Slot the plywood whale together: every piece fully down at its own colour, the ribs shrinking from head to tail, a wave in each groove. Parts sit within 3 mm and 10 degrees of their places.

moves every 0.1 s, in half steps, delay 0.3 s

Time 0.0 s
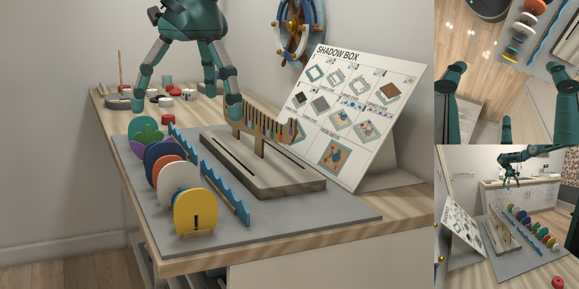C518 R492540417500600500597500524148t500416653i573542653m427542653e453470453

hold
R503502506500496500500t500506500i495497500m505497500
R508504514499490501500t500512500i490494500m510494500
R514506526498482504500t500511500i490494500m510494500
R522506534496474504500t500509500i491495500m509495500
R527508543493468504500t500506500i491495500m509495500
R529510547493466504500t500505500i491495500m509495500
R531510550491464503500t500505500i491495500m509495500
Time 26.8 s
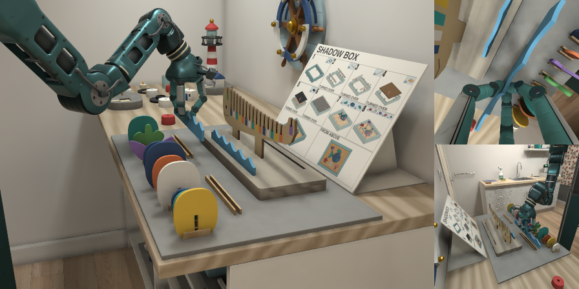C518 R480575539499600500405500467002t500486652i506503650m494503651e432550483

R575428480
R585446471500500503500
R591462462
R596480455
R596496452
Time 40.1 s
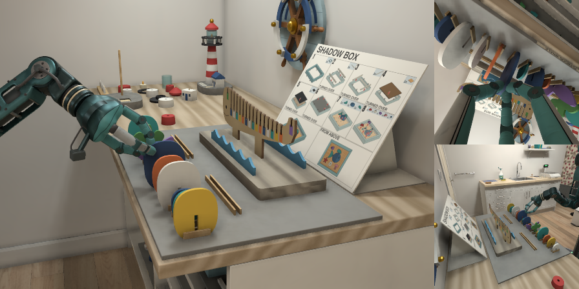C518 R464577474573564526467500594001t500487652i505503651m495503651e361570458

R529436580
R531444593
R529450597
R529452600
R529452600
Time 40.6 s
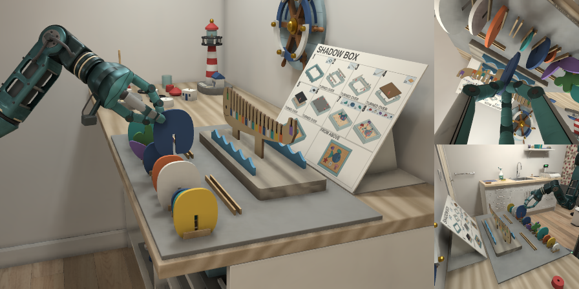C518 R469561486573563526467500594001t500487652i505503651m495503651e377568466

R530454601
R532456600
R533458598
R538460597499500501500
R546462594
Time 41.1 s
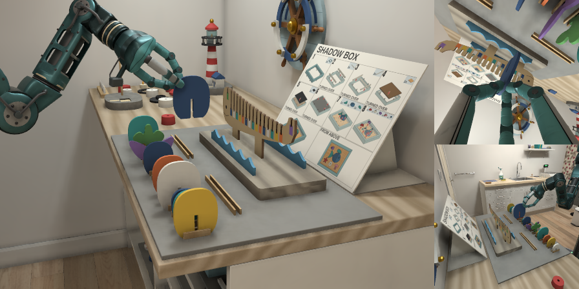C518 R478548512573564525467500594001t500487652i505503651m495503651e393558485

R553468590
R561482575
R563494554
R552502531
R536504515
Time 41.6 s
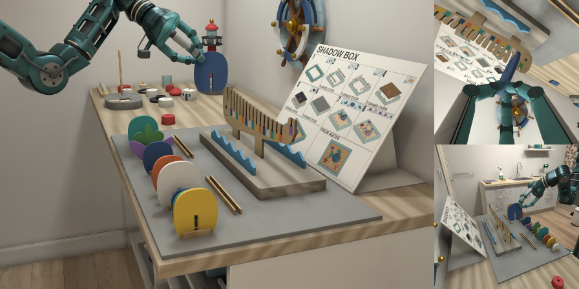C518 R490538538572564524467501595001t500487652i505503651m495503651e405541503

R517504503
R506500500
hold
hold
hold
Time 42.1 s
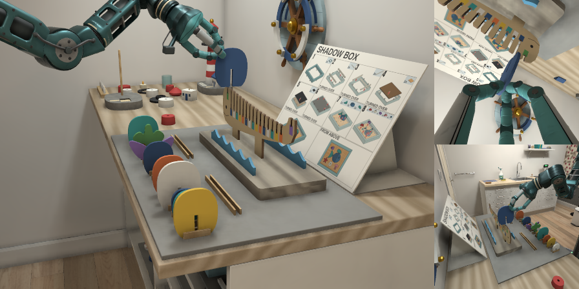C518 R501538546572564525467500594001t500487652i505503651m495503651e411531508

hold
R500500497
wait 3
R499504499
R497512500500502500500
R499522501
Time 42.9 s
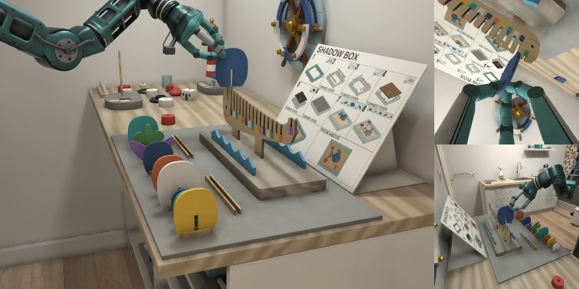C518 R501538546572564525467500594001t500487652i505503651m495503651e411531508

R500532500
R500542500
R499550499
R500552500
R500552500
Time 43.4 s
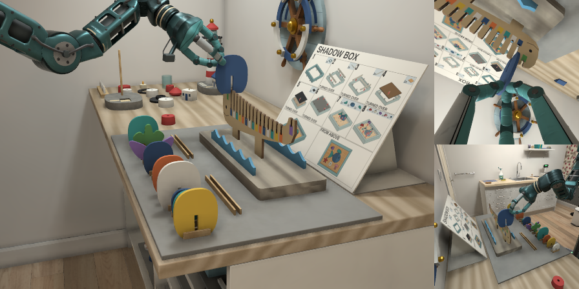C518 R501544546573564524468500595001t500487652i505503651m495503651e410533507

R500552500
R500550500
R500546500499500501500
R501536501
R501526501
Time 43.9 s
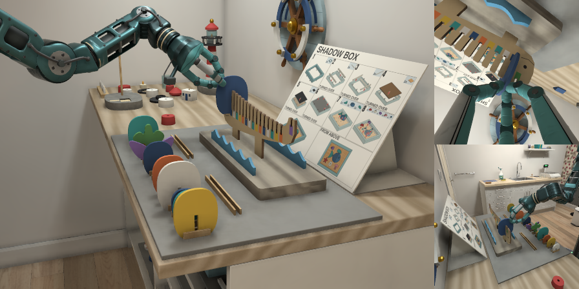C518 R501558546573564524468501595001t500487652i505503651m495503651e408537505

R500516500
hold
R499502501
hold
hold
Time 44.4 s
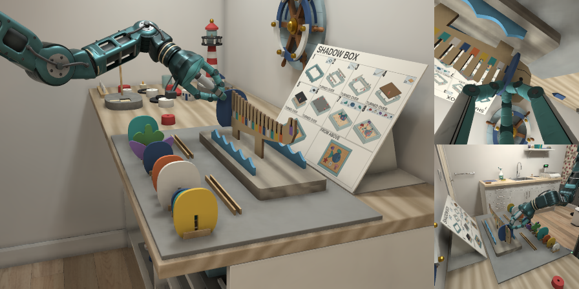C518 R502565546573565524468501595001t500487652i505503651m495503651e407539504

Rt500519489i479488483m522488483
Rt500507497i492495495m508495495
Rt500499500i501500500m499500500
Rt500499500
Rt500499500i501501500m499501500
Rt500499499i501501499m499501499
Rt500495500i506503500m494503500
Rt500495499i509505500m492504500
Rt500496500i508504501m493504501
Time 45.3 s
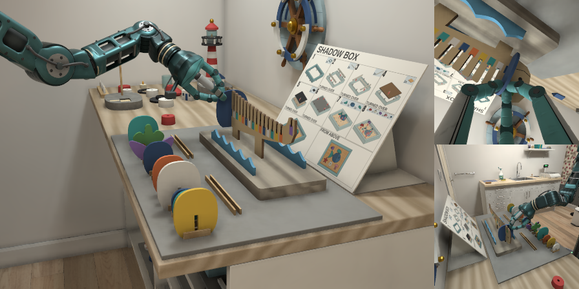C518 R501565546572565524468501595006t500484653i507504652m493504652e407539504

Rt500501500
R499498499t500503500
R490494493
R479488484t500501500
R468486464
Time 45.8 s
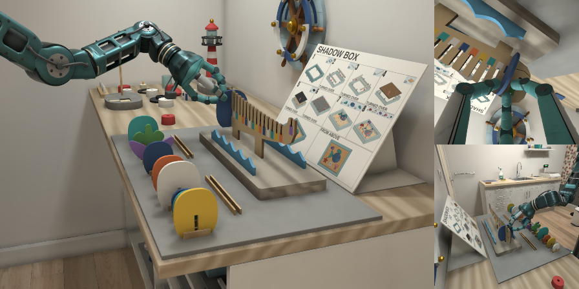C518 R501565546572565524468501595021t500479652i516509652m485509652e407539504

R462488443
R463496419
R468502403
R471508395
R474510395
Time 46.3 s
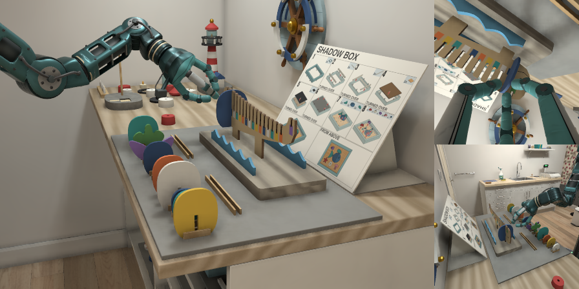C518 R495563539572565524468501595021t500481652i516509652m484509652e402546499

R475510393
R477510395501500499500
R477510395
R477510395
R478512393
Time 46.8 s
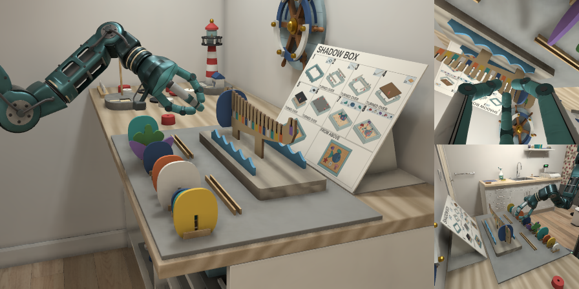C518 R487565512572565524468501595021t500481652i516509652m484509652e393560481

R477512395499498499500
R477512395
R477512395
R477510395
R478510396
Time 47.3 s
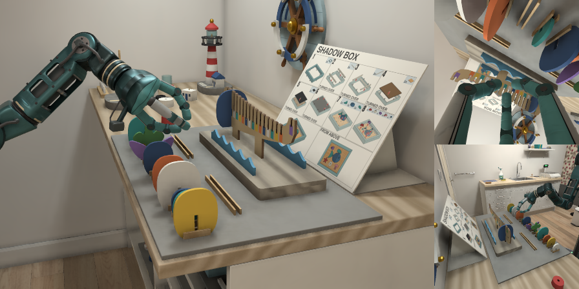C518 R480568484573564525467500594021t500481652i516509652m484509652e381567466

R479510406
R482510420
R486506442
R492504463
R498502483500500500500
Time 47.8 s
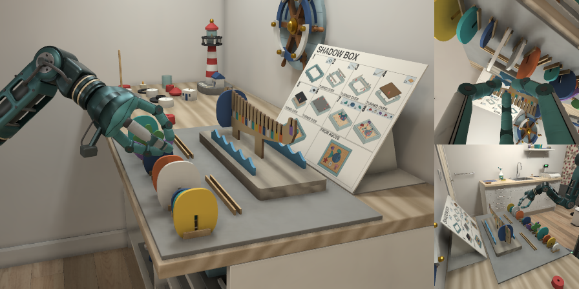C518 R474570456573564526466501594021t500481652i516509652m484509652e371570458

R500502494
hold
hold
hold
hold
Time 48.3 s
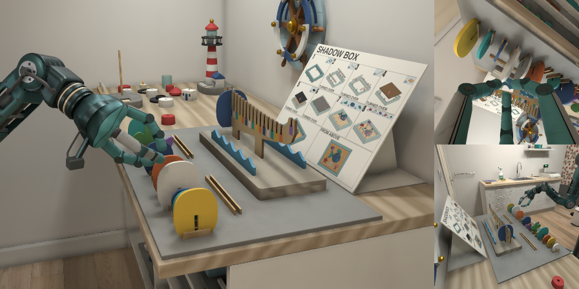C518 R472571447573564526466500594021t500481652i516509652m484509652e368570456

hold
R499498501
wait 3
R504512502
R508524503500502500500t500502500i499499500m501500500
R508528503t500502499i498499499m503498498
R506524503t500506498i492495497m509495496
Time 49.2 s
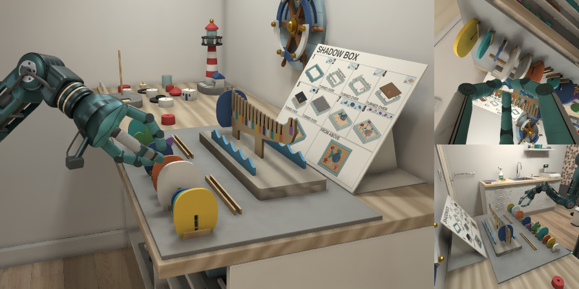C518 R472571447573564526466500594021t500481652i516509652m484509652e368570456

R506520503t500501500i499500500m501500500
R506516503t500503499i496498498m504498498
R504510502t500497501i503502502m495503502
Rt500498501m496502502
Rt500497501
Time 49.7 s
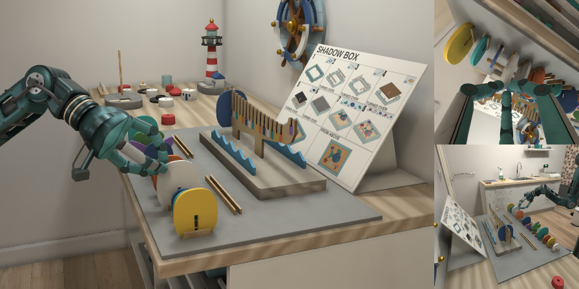C518 R473577448573564525467500594010t500485651i512507650m490506650e367570457

Rt500501501i500500501m500500501
Rt500504500i497498500m503498500
Rt500505500i496498500m504498500
Rt500505500i496498500m504498500
Rt500499500i496498500m504498500
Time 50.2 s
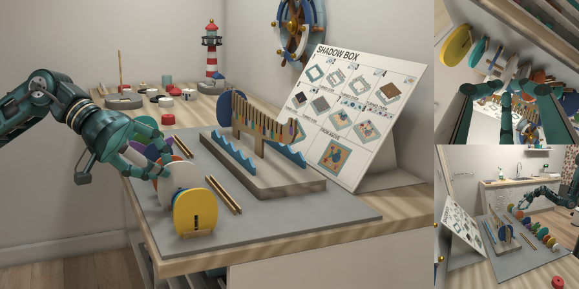C518 R474579448573564525467500594017t500483652i515508652m485508652e367570457

Rt500499500i499500500m505497500
Rm505497499
Ri501501500m506497500
Rt500506497i494497497m506496496
Rt500516492i482490489m517490488
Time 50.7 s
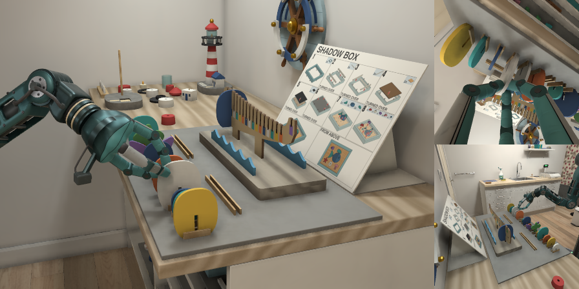C518 R474579448573564525467500594009t500485653i510506653m490506653e367570457

Rt500524486i473484479m526485477
Rt500526484i473484477m528484475
R500496500i474485478m527484476
R500486500
R504472502m527484477
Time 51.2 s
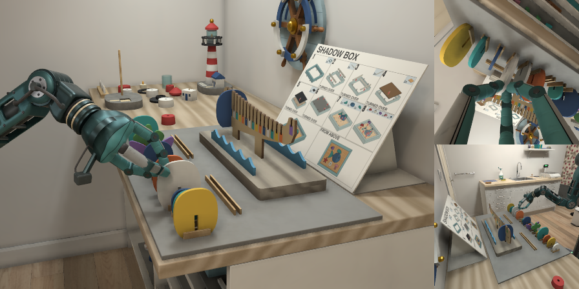C518 R474579448573564525467500594001t500486652i506503650m494503651e367570457

R507450504
R511430512
R516420531m528484476
R520422553
R522434575
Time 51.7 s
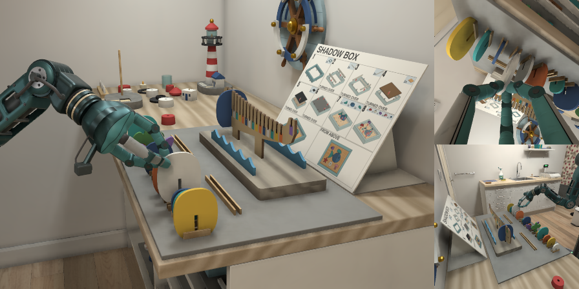C518 R475573448573564525467500594001t500487652i505503650m495503651e370570456

R524448591
R522462598
R521470602
R522476604
R522478604
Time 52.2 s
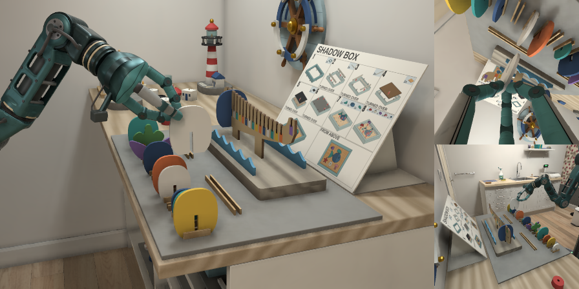C518 R480554464573564525467501595001t500487652i505503650m495503651e387566461

R521478602
R519478604501498501500
R520480605
R522480604
R521478602
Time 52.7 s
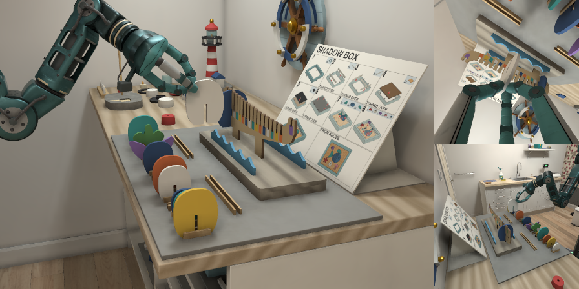C518 R486547492573564525467501595001t500487652i505503650m495503651e398559475

R522478604
R526480602
R529482600
R532488586
R535492569
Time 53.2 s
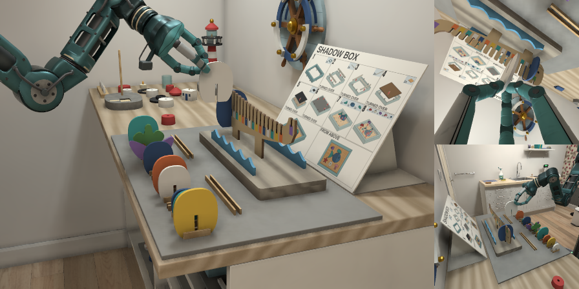C518 R492542520572564525467500594001t500487652i505503650m495503651e405548492

R533498543
R526502522
R515502507
hold
hold
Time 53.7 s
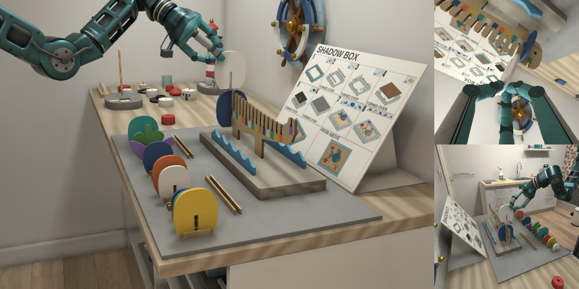C518 R501539541572564525467500594001t500487652i505503650m495503651e411535504

hold
hold
hold
R501500499
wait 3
R500506500497502500500
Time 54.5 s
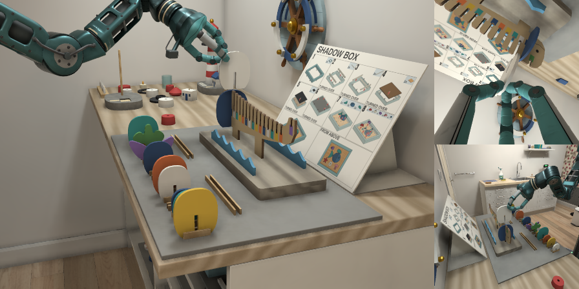C518 R503540541572564526467500594001t500487652i505503650m495503651e412533505

R501514499497504500500
R501526499
R499540499
R499552499
R499560499499498501500
R500562497500496500500
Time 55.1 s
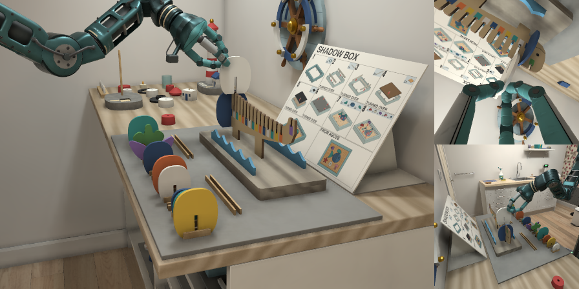C518 R504544541573564524468501595001t500487652i505503650m495503651e411534505

R500562497500496500500
R501554499500496500500
R501546499500496500500
R501532499
R501520499501498501500
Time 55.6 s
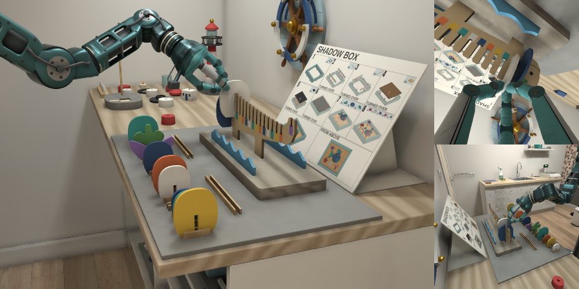C518 R504560541572565525466501594001t500487652i505503650m495503651e408540501

hold
R500502500
hold
hold
Rt500513494i486492491m515491490
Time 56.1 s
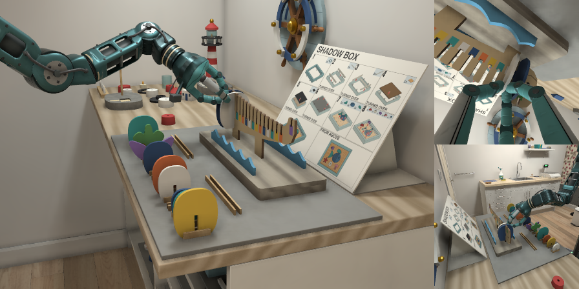C518 R504566541571565527464501593001t500487652i505503650m495503651e408542499

Rt500501500i499500500m501500500
Rt500499500i501500500m499500500
Rt500499499i501501499m499501499
Rt500499499i501501499m499501499
Rt500498499i502501499m498501499
Rt500495500i506503501m491505501
Rt500495500i507504502m489506501
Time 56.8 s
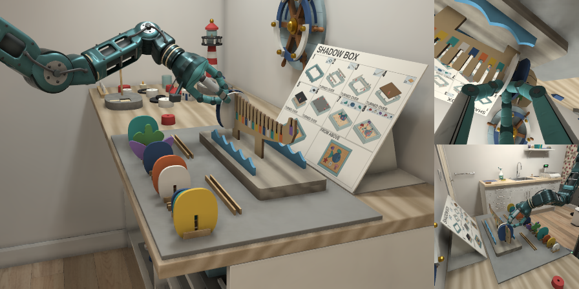C518 R504566541571565527464501593005t500484653i507504651m493504652e407542500

Rt500498500m488507502
Rt500502500i504502501m490506502
R494496500i502501501m491505502
R486492497m492504503
R468488492
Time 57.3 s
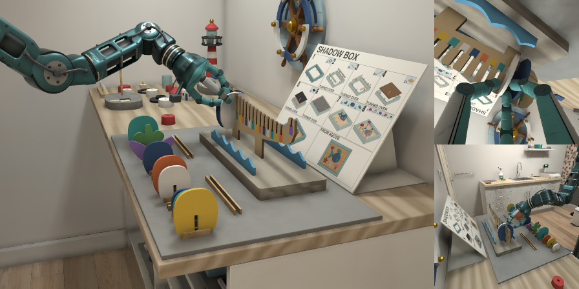C518 R504566540571565527464501593019t500479652i514508651m486508651e408542499

R445488489
R424492487m500500501
R410498487m505497499
R403504488500502500500m506497499
R401510489
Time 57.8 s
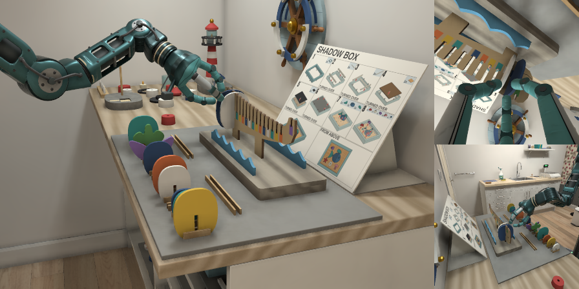C518 R497564539571565527464500593025t500481652i516509652m478513653e403546498

R401512489500502500500
R400514491500504500500
R400516491
R401516492500502500500
R407518492
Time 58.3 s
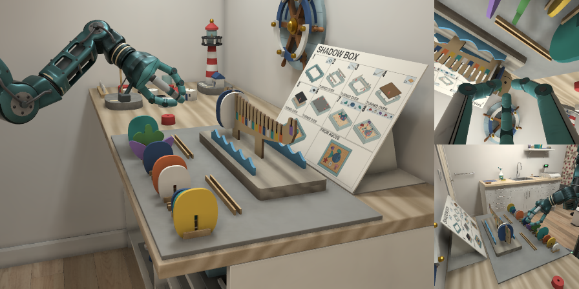C518 R472565536571565527465500594021t500481652i516509652m483510653e387558492

R418520493500502500500
R441522496
R465522498
R483518500
R494508500
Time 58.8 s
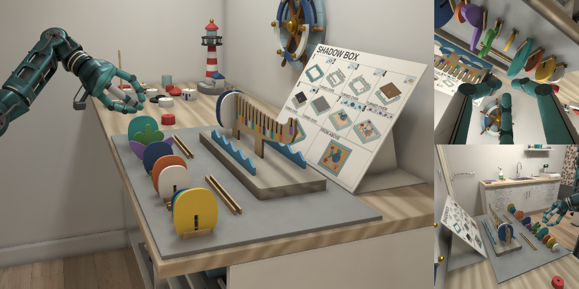C518 R447569534572564525467500594021t500481652i516509652m483510653e373565485

hold
hold
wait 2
R501500501
hold
hold
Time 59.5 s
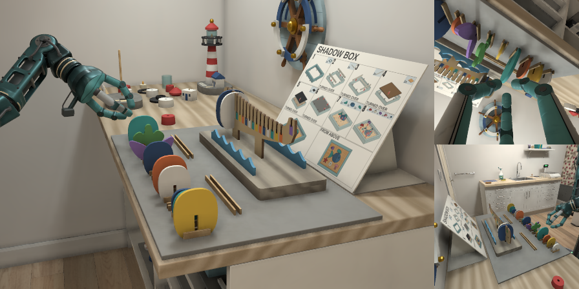C518 R441573534572564525467500594021t500481652i516509652m483510653e370566483

hold
R503510503
R507522504501500499500t500502500i499499500m502499500
R508528503t500503499i496497498m505497498
R507526502t500501500i499500500m501499500
R507520502
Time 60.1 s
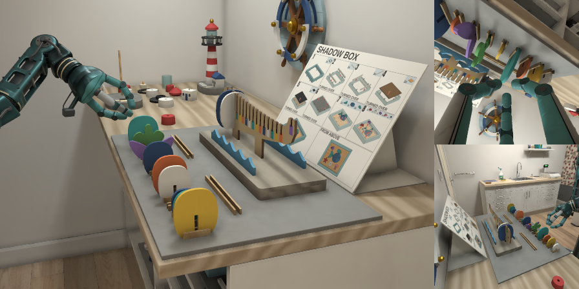C518 R442573534572564525467500594021t500481652i516509652m483510653e370566483

R504516502
hold
R501502501
hold
Rt500504500i496498500m504497500
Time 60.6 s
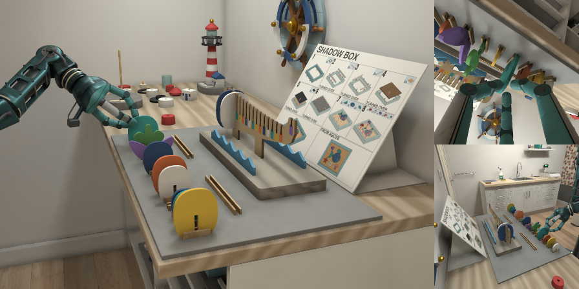C518 R444580535573564525467500594018t500483652i515508652m485509652e370566481

hold
Rt500504500i496498500m505497500
Ri496497500m505497500
Rt500499500i496497500m505497500
Ri499500500m506497499
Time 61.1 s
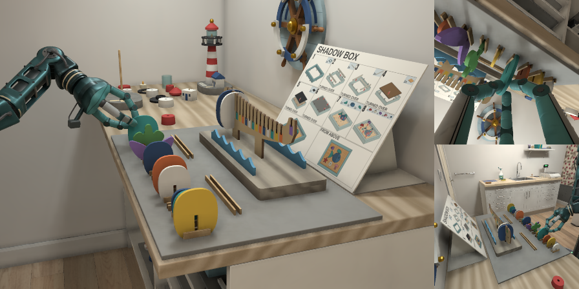C518 R444580535573564526467500594012t500485652i512507653m488507653e370566481

Rt500502499i498499499m503498498
Rt500513494i487493492m512493492
Rt500522488i477486483m522487483
Rt500526484i471484475m529483474
R501494499i473485477m528484475
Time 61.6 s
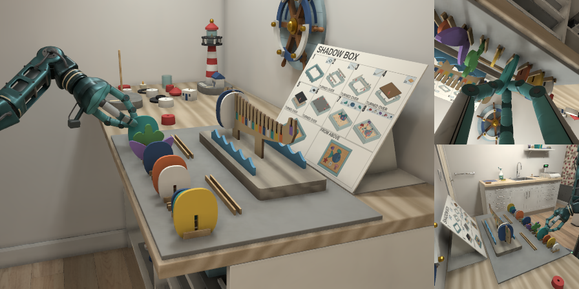C518 R444580535573564526467500594007t500484653i509505653m493504653e370566481

R503482500
R511466500
R528450501
R548440498
R565436496
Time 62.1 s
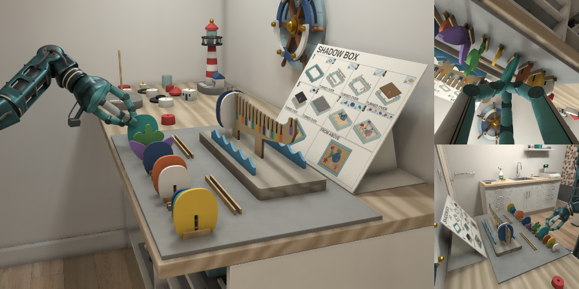C518 R444578535573564526467500594001t500487652i505503650m495503651e370566482

R575436494
R581436495
R582440493
R582442493
R584444495
